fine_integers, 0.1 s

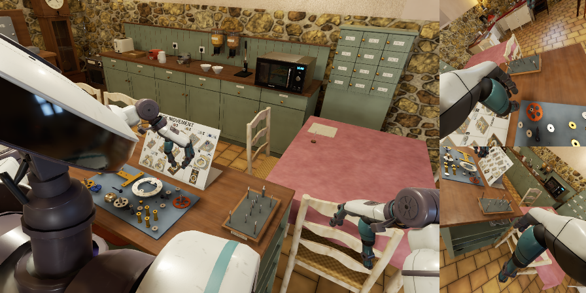R 495 -455 251, 0 0 -100, 87 50 0, 119, tips 21 -14 152, 30 130 154, 6 130 155. L 715 171 222, 0 1 -100, -32 95 1, 18, tips 22 -39 153, 34 -77 154, 9 -77 154. Base. Camera -108 -245 837, 83 25 -50, 30 -95 3
49533,-45538,25121,-15730,-27185,77,11900,2130,-1361,15190,2994,12961,15360,575,13027,15451,71520,17132,22233,5090,-30974,-131,1836,2163,-3869,15347,3384,-7747,15439,884,-7743,15439,0,0,0

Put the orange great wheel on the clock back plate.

49521,-45545,25062,-15727,-27176,85,11900,2124,-1353,15192,2996,12954,15362,572,13022,15453,71422,17127,18533,5085,-30988,-132,1916,2183,-3871,15357,3391,-7770,15446,882,-7757,15440,-3,11,0
